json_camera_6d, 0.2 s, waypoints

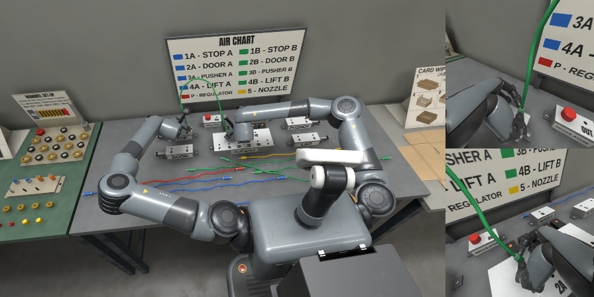R 24 -68 1095, -57 28 77, 62 -47 63, 0, tips 13 35 106, 25 56 110, 6 46 63, -14 43 56. L -171 -104 1118, 51 12 85, 76 41 -51, 2, tips 17 -33 108, 25 -56 109, 6 -46 63, -14 -43 57. Base. Camera 854, -3 -64 -77
{"right": {"position": [0.024, -0.068, 1.095], "rotation": [-0.541, -0.835, -0.097, 0.619, -0.474, 0.626], "gripper": 0.000, "thumb": [0.013, 0.035, 0.106], "index": [0.025, 0.056, 0.110], "middle": [0.006, 0.046, 0.063], "ring": [-0.014, 0.043, 0.056]}, "left": {"position": [-0.171, -0.104, 1.118], "rotation": [0.408, -0.906, -0.115, 0.757, 0.406, -0.512], "gripper": 0.002, "thumb": [0.017, -0.033, 0.108], "index": [0.025, -0.056, 0.109], "middle": [0.006, -0.046, 0.063], "ring": [-0.014, -0.043, 0.057]}, "base": [0.000, 0.000, 0.000]}

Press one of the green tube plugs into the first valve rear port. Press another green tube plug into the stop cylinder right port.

{"right": {"position": [0.024, -0.069, 1.096], "rotation": [-0.542, -0.834, -0.098, 0.613, -0.473, 0.633], "gripper": 0.000, "thumb": [0.019, 0.046, 0.101], "index": [0.024, 0.046, 0.104], "middle": [0.006, 0.045, 0.062], "ring": [-0.014, 0.043, 0.056]}, "left": {"position": [-0.171, -0.104, 1.118], "rotation": [0.411, -0.905, -0.113, 0.755, 0.407, -0.514], "gripper": 0.001, "thumb": [0.020, -0.045, 0.102], "index": [0.024, -0.044, 0.101], "middle": [0.006, -0.046, 0.063], "ring": [-0.014, -0.043, 0.057]}, "base": [0.000, 0.000, 0.000]}
